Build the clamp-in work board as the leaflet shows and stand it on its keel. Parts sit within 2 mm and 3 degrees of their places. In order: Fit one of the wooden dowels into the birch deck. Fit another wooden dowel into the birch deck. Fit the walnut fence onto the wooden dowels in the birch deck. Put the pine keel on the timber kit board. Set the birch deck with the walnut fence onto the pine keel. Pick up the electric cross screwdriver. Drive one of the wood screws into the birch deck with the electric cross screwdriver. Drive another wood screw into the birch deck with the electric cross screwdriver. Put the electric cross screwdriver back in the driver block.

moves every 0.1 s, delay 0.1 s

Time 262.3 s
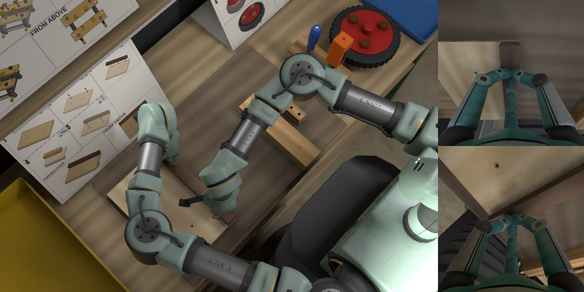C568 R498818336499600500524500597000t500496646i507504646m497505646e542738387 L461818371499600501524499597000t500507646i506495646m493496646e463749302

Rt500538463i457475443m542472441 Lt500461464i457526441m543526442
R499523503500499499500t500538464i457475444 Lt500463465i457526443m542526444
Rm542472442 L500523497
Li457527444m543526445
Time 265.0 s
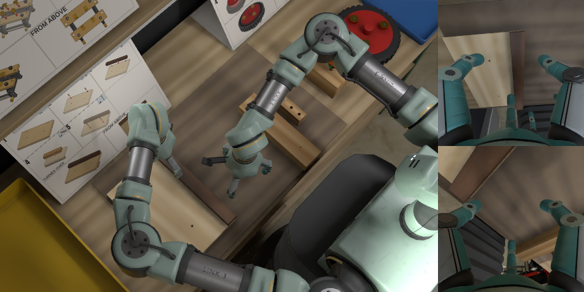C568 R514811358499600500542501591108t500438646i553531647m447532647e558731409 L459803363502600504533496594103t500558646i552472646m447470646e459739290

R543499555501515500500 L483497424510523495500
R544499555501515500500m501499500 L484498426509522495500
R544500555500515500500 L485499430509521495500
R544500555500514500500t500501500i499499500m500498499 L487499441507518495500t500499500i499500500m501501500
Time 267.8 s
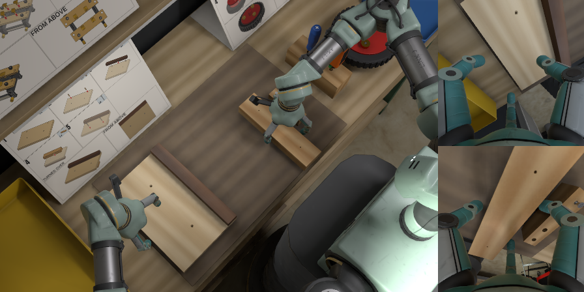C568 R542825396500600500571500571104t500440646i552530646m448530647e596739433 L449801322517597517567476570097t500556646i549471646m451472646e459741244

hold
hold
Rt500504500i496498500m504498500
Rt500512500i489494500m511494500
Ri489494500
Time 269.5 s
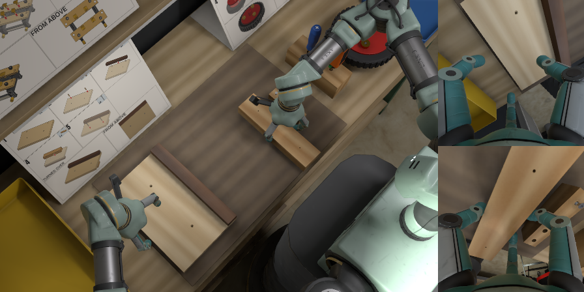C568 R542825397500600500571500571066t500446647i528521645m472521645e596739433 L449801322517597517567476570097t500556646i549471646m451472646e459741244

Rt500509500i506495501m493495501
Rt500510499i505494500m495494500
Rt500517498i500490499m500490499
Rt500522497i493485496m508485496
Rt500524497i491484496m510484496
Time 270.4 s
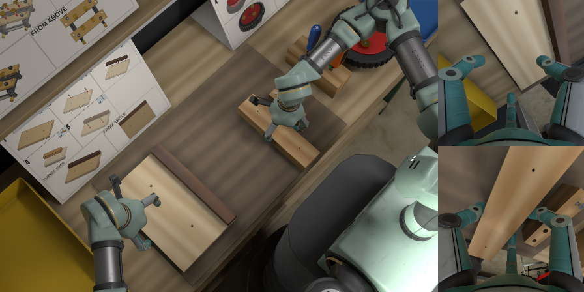C568 R542825396500600500571500571069t500446646i531520646m469520646e596739433 L449801322517597517567476570097t500556646i549471646m451472646e459741244

R460487471t500519498i498487498m503487498
R451493465500499500500t500520498i496486497m504486497
R446496461
R445497461
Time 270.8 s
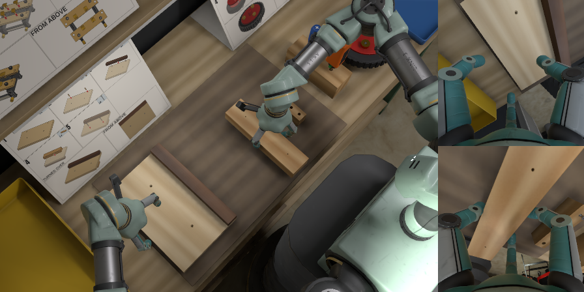C568 R531821389501600500571500571069t500445646i531519646m469520646e584737428 L449801322516597517567476570097t500556646i549471646m451472646e459741244

R445497460500499501500
R446497461
R449499462
R458503469499499501500
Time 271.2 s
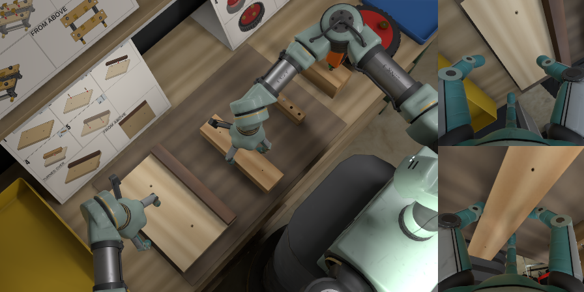C568 R513821377501600500570499572069t500445646i531519646m469519646e566739417 L449801322517597517567476570097t500556646i549471646m451472646e459741244

R470508478
R484510487i497487498m503487497
R494510494
R499506498
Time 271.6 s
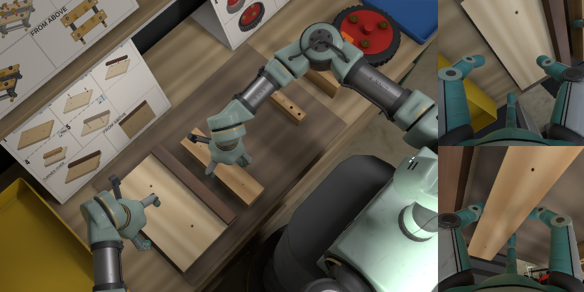C568 R501823369501600500569500572069t500445646i531519646m469519646e556742408 L449801322517597517567476570097t500556646i549471646m451472646e459741244

hold
hold
hold
R501500500t500510500i497495499m503495499 L501508500
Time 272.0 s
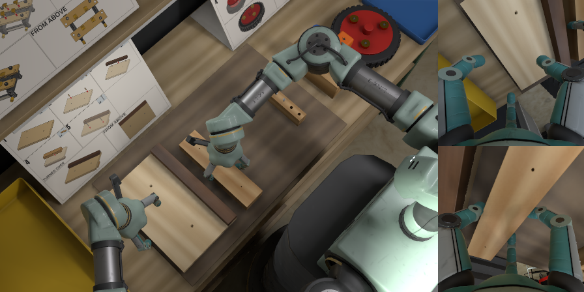C568 R501825368500600500569500572069t500445646i531519646m469519646e555743407 L449801322516597517567476570097t500556646i549471646m451472646e459741244

Rt500499500i500499500m500500501 L501517500
Rt500498500i501501500m499501500 L501529500
Rt500497500i503501500m497501500 L501534500
Rt500497500i504501500m496501500 L501534500
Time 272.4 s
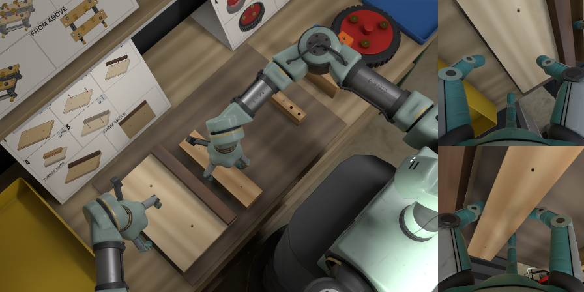C568 R501825368500600500569500572072t500443646i531521646m469521646e555743407 L449807322517597517567476570097t500556646i549471646m451472646e459743244

Rt500493500i512505500m488505500 L502528500
Rt500490500i523511500m478510500 L502517500
R502496500t500495500i518509500m483508500
R502484500t500501500i510505500
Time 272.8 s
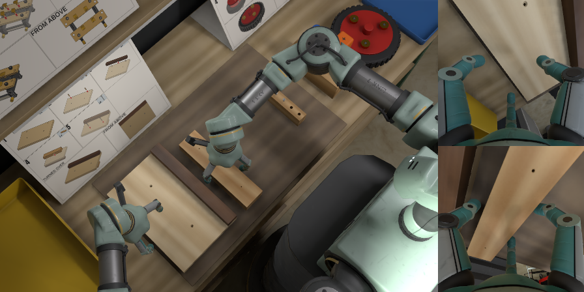C568 R501825368500600499569500572106t500433647i551530647m450529647e556743407 L449816322517597517567476570097t500556646i549471646m451472646e459747245

R500471498t500505500i502501500m498501500
R487464491497500504500t500505500
R472466482493500507500
R458475473489500511500
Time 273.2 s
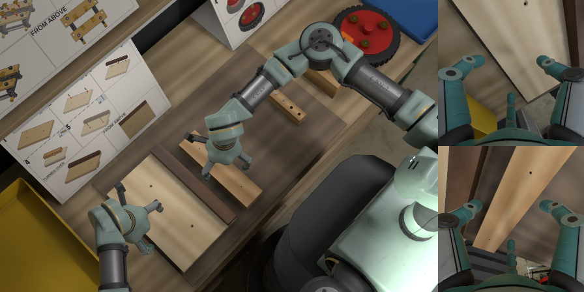C568 R499818367498600498569503572106t500439647i553531646m448530647e556739407 L449816323517597517567476570097t500556646i549471646m451472646e459747245

R451487469487500513500
R457500473489500512500
R468508480491500509500
R482508488
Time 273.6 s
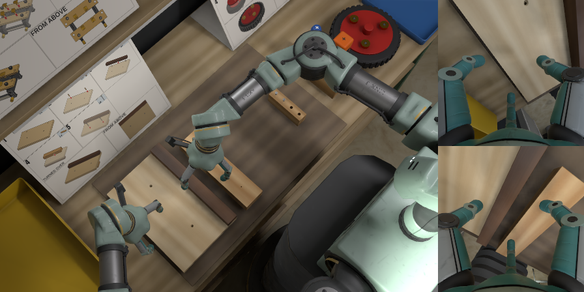C568 R484814358486598486568520571105t500439646i553531646m448530647e552742403 L449816322517597517567476570097t500556646i549471646m451472646e459747245

L502498500
hold
R501500499
hold
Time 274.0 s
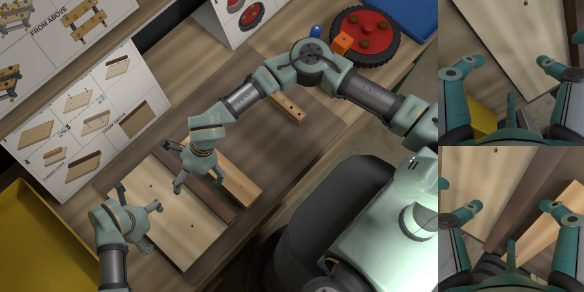C568 R480816355483597483567524570105t500439646i553531646m448530647e550746401 L449816322517597517567476570097t500556646i549471646m451472646e459747245

hold
R501510499t500504500i496497500m503498500 L501510500
R500520497 L501521500
R500527497m503498500 L501529500
R499526498t500503500i493496500m507496500 L502528500
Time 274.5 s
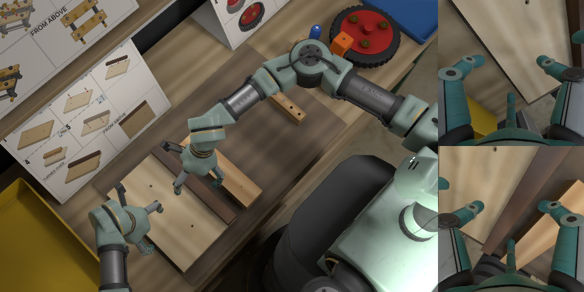C568 R480819355483597482567524570100t500442646i550529646m450529647e550748400 L449818322517597518567476570097t500556646i549471646m451472646e459749245

R498521497t500517499i477487497m523487497 L504521503
R496514494t500502500i495497500m505497500 L509512507
R494508491t500496500i507504500m493504500 L512505510500500500500
R492503488i515507501m485507501 L513501512
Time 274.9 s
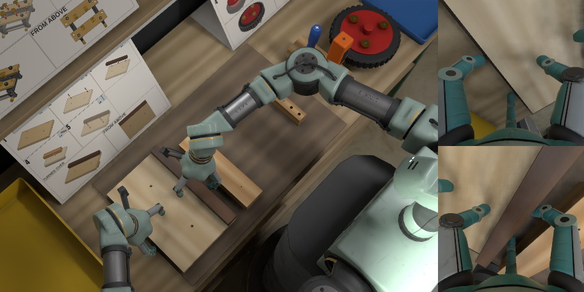C568 R479826354484597483567524570072t500453646i536522646m464522646e549753398 L450826323517597517567476570097t500556646i549471646m451472646e459752247

Ri512505500m488504500 L510500509i499501500
R496499493i508501500m492501500 Lm501503501
hold
Li498507501m502507501
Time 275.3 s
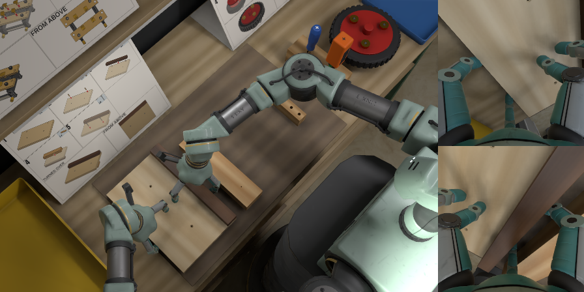C568 R477827352484597483567523570101t500444646i550534646m451534646e547754395 L452827325516597517567477571101t500556646i549466646m450466646e459753249

Ri502494500m496495500 Lm503508501
Ri501493500m497494500 Li497509501m504509501
Ri500492501m498493501 Li497510501m504510501
Ri500491501m498492501 Lm504511501
Ri499490501m498491501 Li497511501m504512500
Ri499489501m499490501 Li496512501m505513500
R499497496i499488501m499489501 L506498504i496513501m505514500
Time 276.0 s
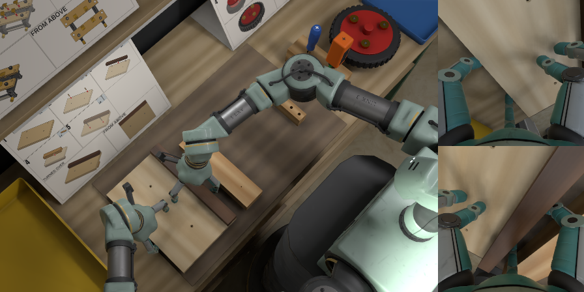C568 R477827352484597483568523570102t500444646i551533646m450534646e547753395 L452827325516597517567477571101t500556646i549466646m451466646e459753249

R499489495i498487500m499488500 L506489505i496514501m505514500
R499479495i498486500m499487500 L506479505i496515501m505515501
R499468495i498486500m500486500 L506469505i496516501m505516501
R500461495i497485500m500485500 L508463505i496516500m505517500
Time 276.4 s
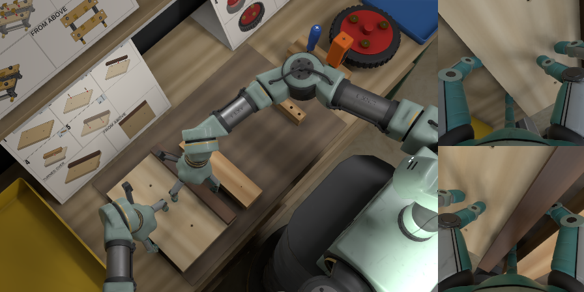C568 R477825353485597484568523570101t500444646i551532647m450533646e547753396 L452825326516597517567477571100t500556646i549468647m451467646e459752249

R506463498i497484500m501484500 L513464509i496517500m505517500
R513468504i497483499m501483500 L521469515m504518500
R524477513i497483499m501482500e519491525 L532478525i495517499m504519499
R534485522i497482499m502482499 L543486534i495517499m504519499
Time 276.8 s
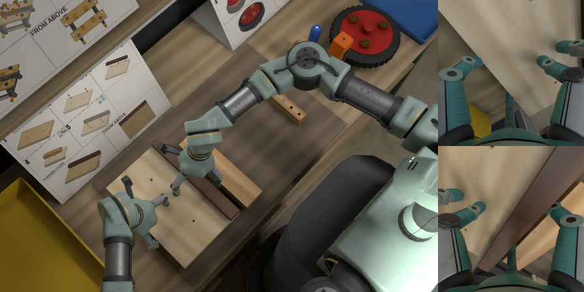C568 R480816355484597484568523570100t500444646i550532647m449532647e549746399 L454815327516597517567477571099t500556646i550470647m451468647e458748248

R541490528i497482499m503482499 L550492539m504520499
R544492530i497481499m503481499 L554494542i495517499m505520499
R545493530i496481499m503481499 L556495542i495518499m505521499
R545494529m503480499 L556496542
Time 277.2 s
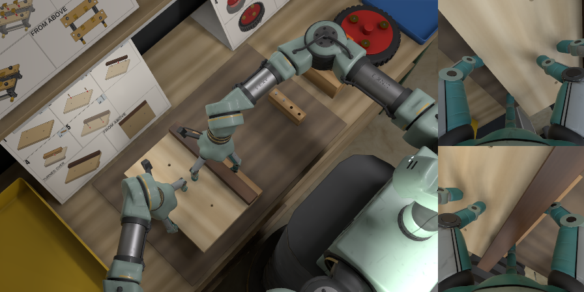C568 R493815365484597484568523570100t500444646i550530646m450531646e559744411 L466814337516597516567478571098t500556646i549470647m451469647e457748256

R542494527i495481499m504480499 L553496540
R537495524i495480499 L548496537m506521498
R527498517m504479499 L538499530m506522498
R518501509m505479499 L529502522i495518498
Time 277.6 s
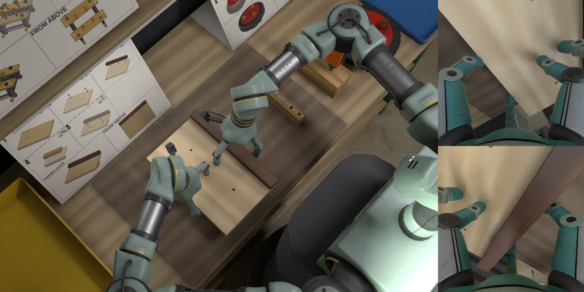C568 R507815376484597484568523570099t500444646i550530646m450531646e573743422 L480814348516597516567478571098t500556646i549471647m451470647e456750268

R508501502i494479498m505478499 L520502515i495518498m506522498
Lm506523498
Ri494479498m505477498 L509498507i495518499
Ri494479498m506477498
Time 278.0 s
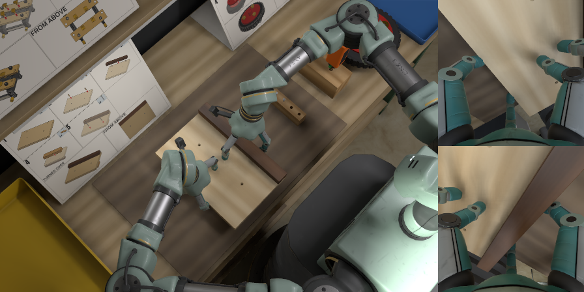C568 R511816379485597484568522570099t500444646i550529646m450530646e578744425 L484815351516597516567478571098t500556646i549471646m451470647e457752274

Ri493479498 Lm506523498
Ri493479498m506477498 Li495519499m507524498
hold
R495496492i493479498m507477498 L507498506m507524497
R494498492 L507500506m507525497
R494501492i492479498 L507503506503500499500
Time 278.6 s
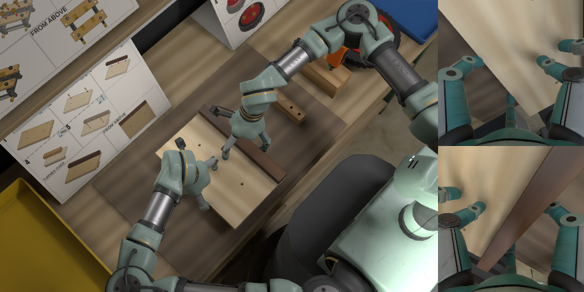C568 R511817379485598484568522570098t500444646i550529646m450529646e579744425 L484816351516597516567478571097t500556646i549472646m451471646e457752274

R494501492m508477498 L507503506
R495500492m508476498
Ri491478499 Lm507525497
L508498507502501499500
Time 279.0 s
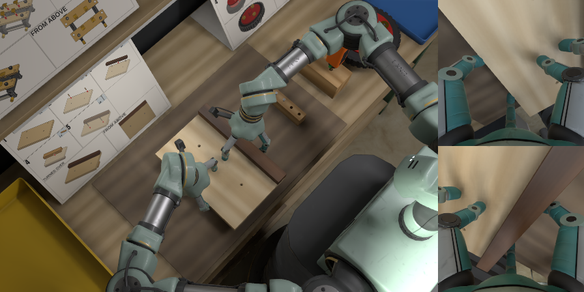C568 R511818379485598484568522570098t500444646i550528646m450529646e578745425 L484818351516597517566477571097t500556646i549472646m451471646e457753273

Rm508476498 L508498507
Rm509476498
hold
Ri490479498 Li494518499m507525497
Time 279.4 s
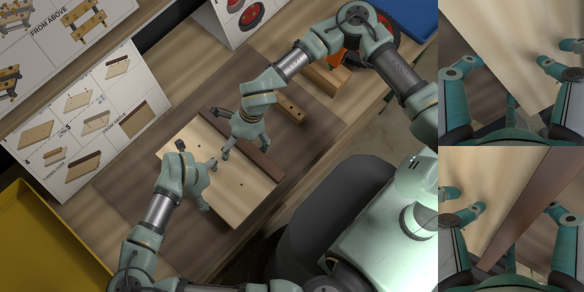C568 R511818379485598484568522570097t500444646i550528646m450528646e578745425 L484818351516597516567477571097t500556646i549472646m451471646e457753273

Lm507526498
Ri490480498
R494497491499499502500i489480499 Lm508526498
R494497491500499501500m510476498 L508498507501500500500i494518500
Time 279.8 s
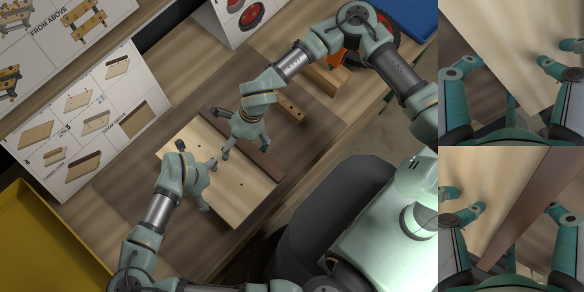C568 R511818379485598484568522570097t500444646i550527646m450528646e578745425 L484818351516597516567477571097t500556646i549472646m451471646e457753273

R494497491501499500500 L509499507499500502500
R494498491503499499500 L509500508497501504500
R493498491504499498500i488480498 L510500508495501505500
R493498491504499497500 L510500508495501505500i494517499
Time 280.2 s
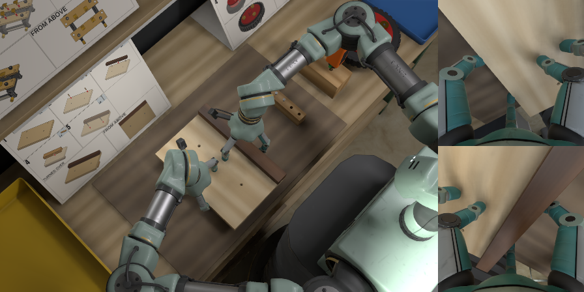C568 R511818379488598487569518571097t500444646i550528647m450528646e577744424 L484818351512598513567482572097t500556646i549472647m451472646e457752275

R494499491503499498500 L509500507496500504500
R497499494502499498500m511476497 L506500504
R500500497 L503501501498500502500t500500501
R503500500t500500501 L500501498m509526497
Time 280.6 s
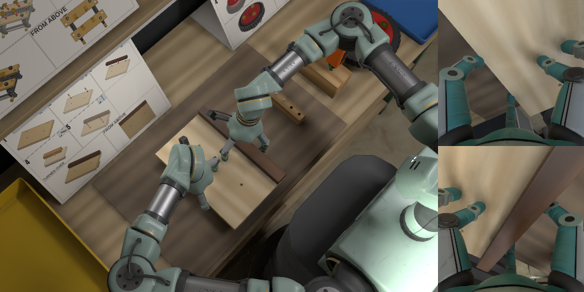C568 R511818379490599490569514571096t500444646i548527647m451528647e574743423 L484818351509599510568487572097t500557646i549472647m451472647e457751279

R505500503501500498500i489481498 L498501496497500502500
R507499505t500503501i490484498m510480497 L497500495t500496501i494514498
R508499506502501498500i492487498 L496500494t500493501i495512498m508521496
Rt500507501i495490498m506485497 Lt500490502i497510498m508517497
